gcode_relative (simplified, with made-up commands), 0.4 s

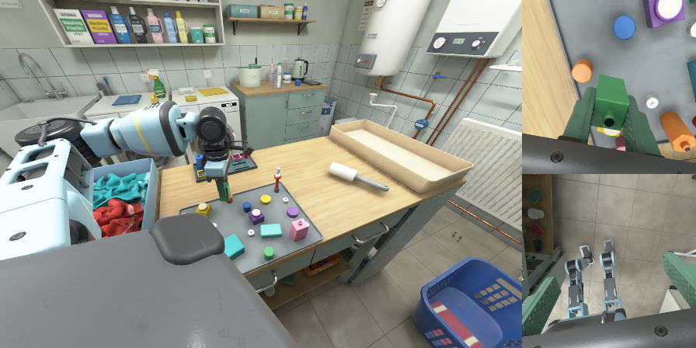R 388 -191 343, 0 0 -100, 0 -100 0, 110. L 364 436 96, 0 -2 -100, -69 -72 1, 28. Base. Head 47 38. Camera 177 63 469, 53 58 -62, 73 -68 0

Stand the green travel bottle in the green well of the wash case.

T2 G91 G1 X40.7 Y103.2 Z22.1 A0.2 B-0.1 C9.2 S22.4
